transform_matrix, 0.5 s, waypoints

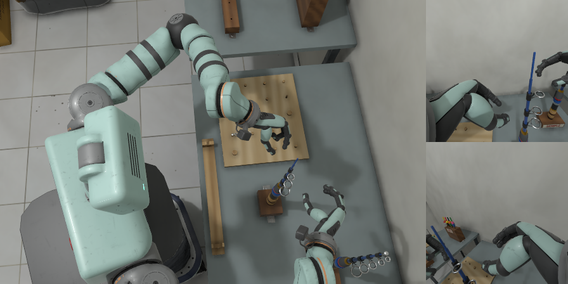R 516 -173 410, 4 86 -50, 100 -5 -1, 38, tips 13 14 104, 18 64 105, 4 65 105. L 486 -36 393, 3 -59 -80, -100 -8 3, 10, tips 13 -23 104, 13 -55 106, 5 -37 63. Base. Camera 225 -274 1305, 12 32 -94, 93 -37 0
right matrix: 0.030 0.999 0.042 0.516 0.501 -0.051 0.864 -0.173 0.865 -0.005 -0.502 0.410; gripper: 0.038; thumb: 0.013 0.014 0.104; index: 0.018 0.064 0.105; middle: 0.004 0.065 0.105
left matrix: 0.080 -0.996 0.027 0.486 -0.800 -0.080 -0.594 -0.036 0.594 0.026 -0.804 0.393; gripper: 0.010; thumb: 0.013 -0.023 0.104; index: 0.013 -0.055 0.106; middle: 0.005 -0.037 0.063
base: 0.000 0.000 0.000

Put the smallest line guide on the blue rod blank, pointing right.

right matrix: 0.031 0.999 0.042 0.516 0.501 -0.052 0.864 -0.173 0.865 -0.005 -0.502 0.410; index: 0.018 0.064 0.106; middle: 0.004 0.065 0.106
left matrix: 0.405 -0.874 0.267 0.488 -0.706 -0.485 -0.516 0.104 0.580 0.020 -0.814 0.263; middle: 0.005 -0.036 0.063
